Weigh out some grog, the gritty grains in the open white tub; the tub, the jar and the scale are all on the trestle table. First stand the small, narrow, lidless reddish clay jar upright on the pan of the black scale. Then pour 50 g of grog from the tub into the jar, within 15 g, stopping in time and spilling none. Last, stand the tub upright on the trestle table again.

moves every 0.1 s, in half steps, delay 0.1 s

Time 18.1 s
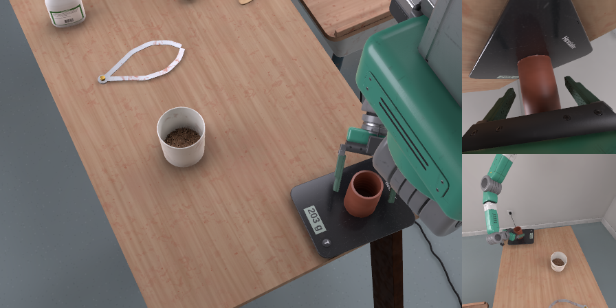C562 R565820397481554418597500478100e603734384

R490454578500514500500
R471462569497520500500
R447476557496526502500
R422488548496530502500e463502525
R409496541496534502500e464508518
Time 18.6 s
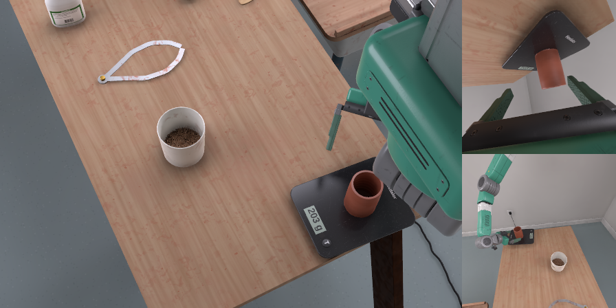C562 R560812412471553421594500465110e599732391

R401502536494538503500e466516507
R402506532496540504500e470522497
R403508530496542504500e474522490
R405506532497542503500e478522485
R405506532497542503500e481524482
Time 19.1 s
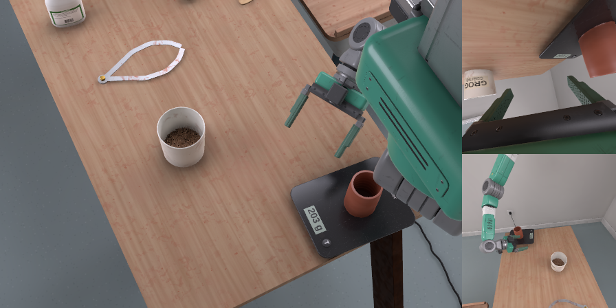C562 R537812421446549432579500438110e590735393

R405506532496542504500e482526481
R402508535497542506500e481526479
R398508536499542504500e477526478
R395508536499542504500e471526478
R392510534499540504500e464526480
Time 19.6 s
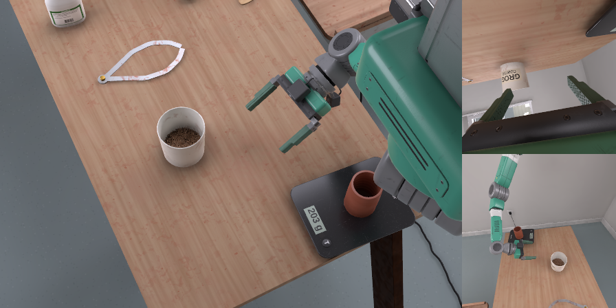C562 R513813429424545453553500415110e584741389

R391514529499536504500e460526484
R409516519500528503500e461520489
R432516508500518503500e469514493
R463512501
hold
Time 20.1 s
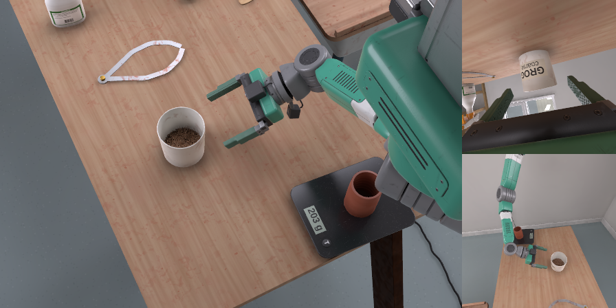C562 R489816435414542473529499404110e575746386

R497502500
hold
hold
R486506495
R470514491
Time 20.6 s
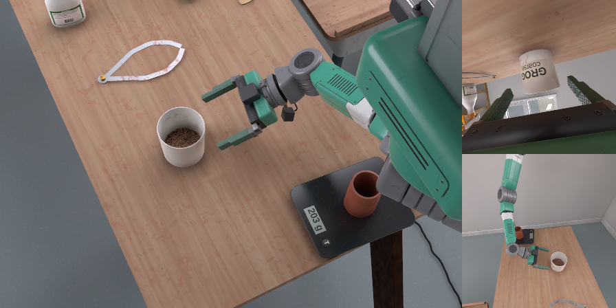C562 R487817435413542474528500404110e574746386

R449522485
R437528482
R436530481
R443528482
R457522487
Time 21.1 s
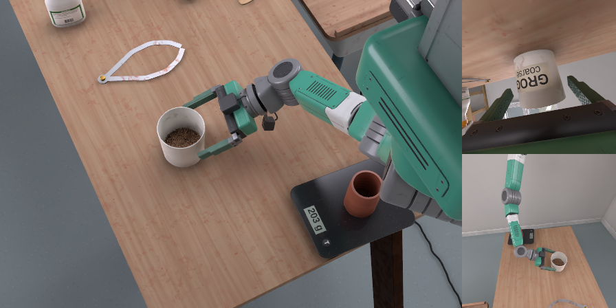C562 R474823431413542474529500404110e561747388

R470516491
R484508496
hold
hold
hold
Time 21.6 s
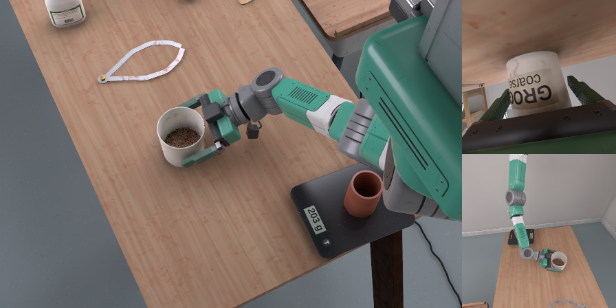C562 R469826429413542474528500404110e557747388

hold
R500500500500500500478
hold
hold
hold
R500490500
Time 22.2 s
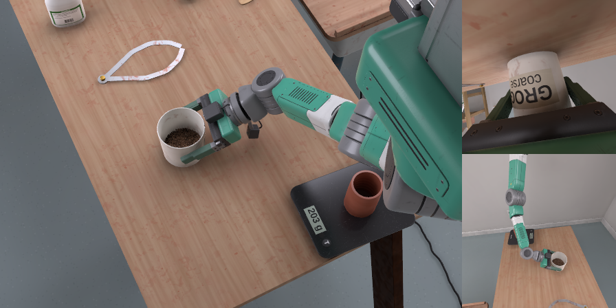C562 R469826429413542474528500404092e557747388

R500472500500500500494
R507444501503498500500e562502492
R520420499508490500500
R545410496513482498500
R572418490515476498500
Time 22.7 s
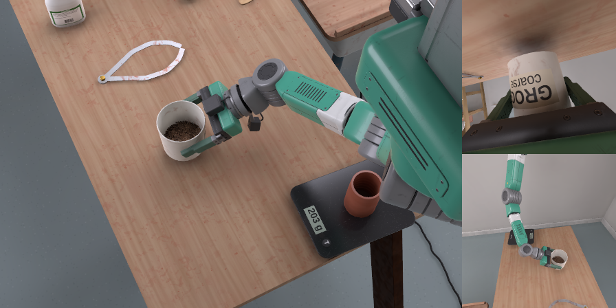C562 R471814429415544473532503405091e572746386

R594440490518472498500e585480494
R609462489523468499500e576476497
R614480489524466501500e566476496
R614492489524466501500e556478492
R611500489523466502500e549480494
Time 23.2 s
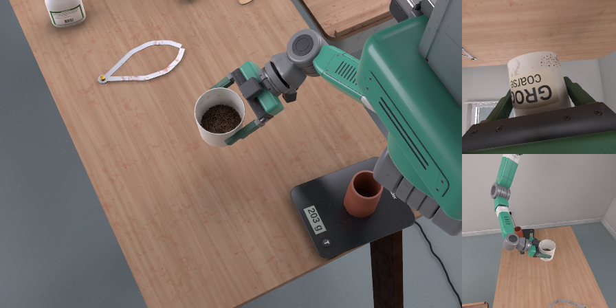C562 R493803427422550463551517416091e588742385

R612502492523466502500e546480494
R613502490523466505500e545480493
R616502490524466506500e545478490
R616504487523468508500e545478487
R617506486520468508500e543478486
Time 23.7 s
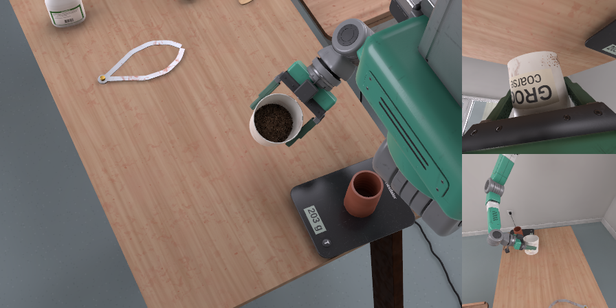C562 R520803424432557453571534438091e600738382

R613510482517470508500e539482482
R603514478516476507500e535486480
R580518476512482505500
R553518475507488504500
R525514482504492504500
